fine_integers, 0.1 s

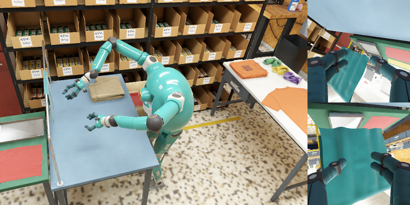R 679 -147 1083, 86 30 -40, -28 95 13, 48, tips 0 -34 145, 12 32 146, -12 32 146. L 577 88 1017, 60 -63 -50, 51 78 -38, 44, tips 0 31 145, 12 -30 147, -12 -30 146. Base. Camera 727 1341 2279, -33 -68 -65, -93 36 10
67918,-14744,108277,-2019,19897,3080,4837,0,-3351,14547,1151,3201,14628,-1152,3191,14637,57726,8811,101709,3969,21472,-7461,4399,0,3127,14528,1151,-2978,14671,-1151,-2986,14639,0,0,0

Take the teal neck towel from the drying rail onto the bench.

68137,-17800,106511,-2712,19808,4191,4884,0,-3389,14519,1151,3219,14633,-1152,3292,14614,57734,8838,101736,3966,21472,-7453,4432,0,3136,14525,1151,-3002,14678,-1152,-3042,14606,-9,2,-3
